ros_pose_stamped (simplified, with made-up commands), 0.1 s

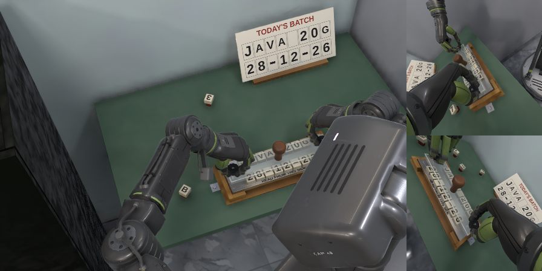R 291 -400 66, -1 -1 -100, 100 7 -1, 17, tips 7 30 123, 24 57 124, 8 68 126, -10 41 57, -21 41 52. L 400 -186 66, 0 -1 -100, 51 86 -1, 12, tips 14 -33 123, 22 -54 122, 7 -67 126, -10 -43 56, -22 -42 51. Base. Camera -29 304 1130, 43 -40 -81, -73 -68 -5
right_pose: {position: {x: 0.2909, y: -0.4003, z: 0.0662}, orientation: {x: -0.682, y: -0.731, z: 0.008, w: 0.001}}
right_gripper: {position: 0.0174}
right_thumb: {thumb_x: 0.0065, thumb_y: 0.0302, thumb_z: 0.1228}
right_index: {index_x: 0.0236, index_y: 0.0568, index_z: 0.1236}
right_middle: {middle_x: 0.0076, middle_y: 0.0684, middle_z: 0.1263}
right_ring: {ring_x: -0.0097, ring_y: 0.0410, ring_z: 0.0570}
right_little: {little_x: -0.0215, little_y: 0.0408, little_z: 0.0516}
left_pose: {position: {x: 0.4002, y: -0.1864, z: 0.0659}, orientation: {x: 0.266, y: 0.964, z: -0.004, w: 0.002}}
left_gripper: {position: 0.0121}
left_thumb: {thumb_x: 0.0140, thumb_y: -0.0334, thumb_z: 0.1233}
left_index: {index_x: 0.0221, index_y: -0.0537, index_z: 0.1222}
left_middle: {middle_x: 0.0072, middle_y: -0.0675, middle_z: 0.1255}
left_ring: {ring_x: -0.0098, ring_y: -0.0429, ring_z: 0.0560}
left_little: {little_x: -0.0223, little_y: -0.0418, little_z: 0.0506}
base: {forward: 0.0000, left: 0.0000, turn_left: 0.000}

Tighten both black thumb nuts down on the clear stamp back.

right_pose: {position: {x: 0.2922, y: -0.4045, z: 0.0662}, orientation: {x: -0.778, y: -0.629, z: 0.011, w: -0.001}}
right_gripper: {position: 0.0000}
right_thumb: {thumb_x: 0.0245, thumb_y: 0.0542, thumb_z: 0.1148}
right_index: {index_x: 0.0216, index_y: 0.0538, index_z: 0.1226}
right_middle: {middle_x: 0.0054, middle_y: 0.0498, middle_z: 0.1188}
right_ring: {ring_x: -0.0105, ring_y: 0.0417, ring_z: 0.0565}
right_little: {little_x: -0.0214, little_y: 0.0415, little_z: 0.0512}
left_pose: {position: {x: 0.4034, y: -0.1859, z: 0.0655}, orientation: {x: 0.265, y: 0.964, z: -0.001, w: 0.004}}
left_gripper: {position: 0.0003}
left_thumb: {thumb_x: 0.0090, thumb_y: -0.0562, thumb_z: 0.1132}
left_index: {index_x: 0.0221, index_y: -0.0517, index_z: 0.1222}
left_middle: {middle_x: 0.0061, middle_y: -0.0474, middle_z: 0.1165}
left_ring: {ring_x: -0.0099, ring_y: -0.0430, ring_z: 0.0560}
left_little: {little_x: -0.0221, little_y: -0.0418, little_z: 0.0505}
